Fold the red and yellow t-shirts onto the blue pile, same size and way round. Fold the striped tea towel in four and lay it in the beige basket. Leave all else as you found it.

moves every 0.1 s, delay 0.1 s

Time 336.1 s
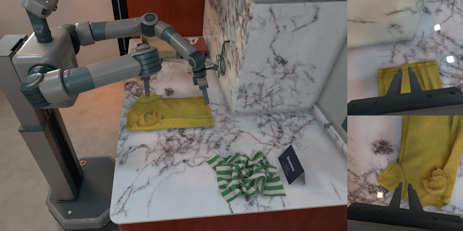C542 R461724546500600494506494400038e472628473 L546727531525597495507493400040e466640591

R490507552e487512548 L495504554499501504500
R490506552 L495503553499501505500
R490506547 L495503549500500505500
R493504532 L497502533e496503512
R496501515 L498501516e499501503
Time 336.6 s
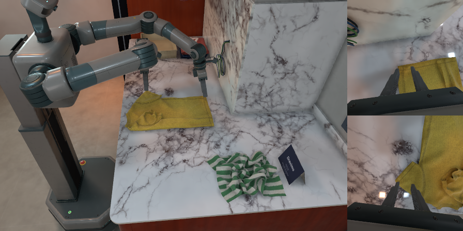C542 R457727567500600493506493400040e466634492 L544729554519598494507492401040e462642604

Le501502498
R499498499
L499498499500500500500
hold
hold
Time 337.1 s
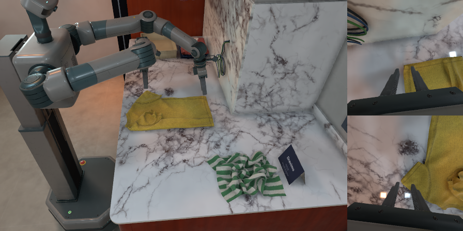C542 R457727569500600494506494400040e465634493 L544729556518598494507493401040e462642604

R500503499 L498502498500500500496
R500508498 L498506497500500501500
R501514498 L498512497
R502518499 L498516497500501502500
R502521499499500500500 L497518497
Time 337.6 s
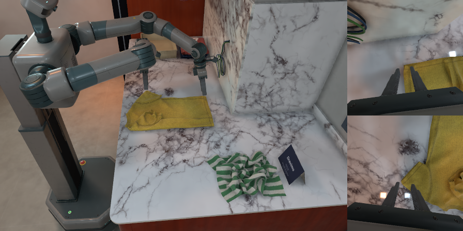C542 R457731569500600494506494400040e465637493 L544732556517598494507493401036e462644603

R502521499 L497517497500500502500
R501518499 L497515497
R501514499500500499500e499509503 L498511497
R500508498e499504503 L499506497
hold
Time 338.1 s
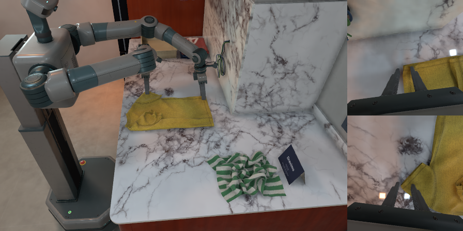C542 R458739569500600493506493400040e465641495 L544739555515599494507493401036e463648601

hold
hold
R499500499500500500494 L498500499500500500494
hold
R499500499500500500494 L498500499500500500494
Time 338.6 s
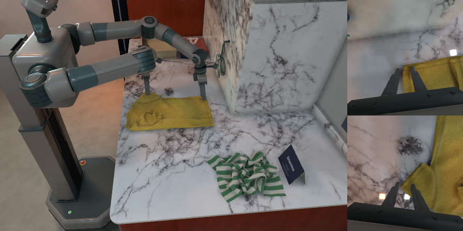C542 R458739569501600493506493400034e465641495 L544739555515599494507493401030e463648601

R499499499500500500494
L499500500500500500494
R499499499500500500494
L499500500500500500494
R499499499500500500494
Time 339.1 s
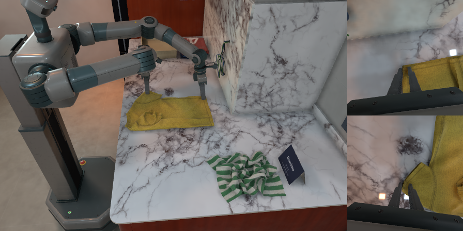C542 R458739569501600493506493400022e465641495 L543739555515599494507492401013e463649601

L499500499501500500495
R499500499500500500494
L499500499500500500497
R499500499500500500497 L498500500500500500500
L498500500
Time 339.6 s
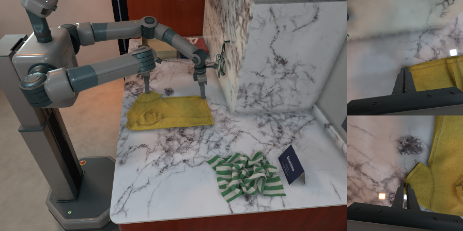C542 R458739569501600493506493400005e465641495 L544739555515599494507493401003e463649601

R499500500500500500497
L499500499500500500497
hold
hold
L499500500501500500504
R499500499500500500504
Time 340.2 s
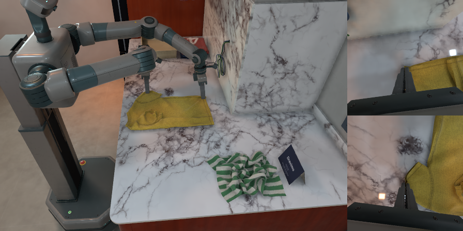C542 R458739569501600492506492400003e465641495 L543739555515599494507492401003e463649601

hold
hold
L499500499500500500500
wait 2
R501495499501500500490 L499498499500500500490
R502489498 L499496499
R504481495 L499492499
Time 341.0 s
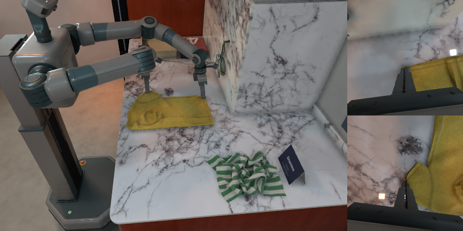C542 R458739569501600493506493400003e465641495 L543739555514599494507493401003e463648601

R505475492 L499489498
R505472489 L499488497501500500500
R505471487502500500500 L500488496502500500500
R505469481504500500500 L500488495504500499500
R506469474506500500500e512478460 L500487494507500499500e505489483
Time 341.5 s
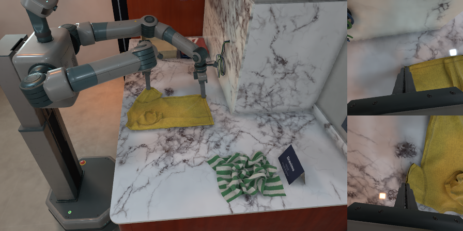C542 R461728566501600494506494400003e468633487 L544735554514599495507494400003e463646600

R505469468507500501500e513478451 L499488492508500499500e506488479
R504472463508500501500e513483446 L499489491509500500500
R504479461508500501500e512489442 L499492491509500500500
R503487460509500501500e511496439 L499495491509500500500
R502495459509500501500e509501438 L499497489509500499500
